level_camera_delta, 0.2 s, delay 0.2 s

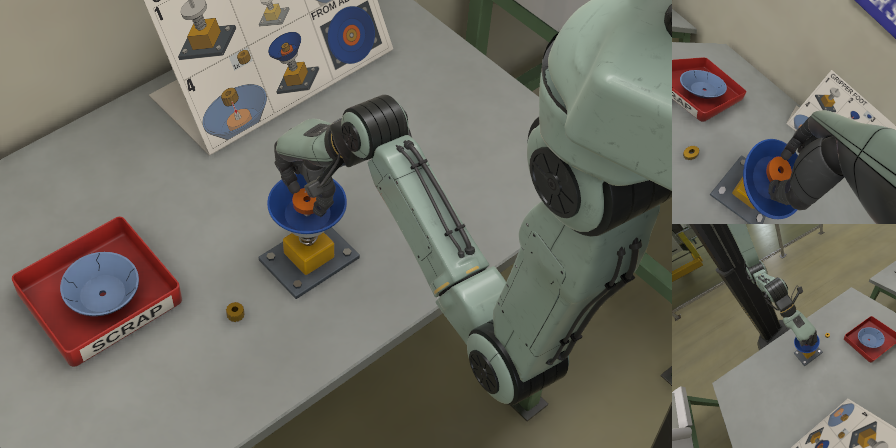R -54 1282 1079, 0 100 0, -67 0 74, 22, tips 19 28 148, 20 85 150, 8 54 75, -13 52 67. Base. Camera 1442, -1 78 62, 100 1 0

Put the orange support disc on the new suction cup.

R500516499500500500485t501510498i502490498m500500500r500500500 B500500500
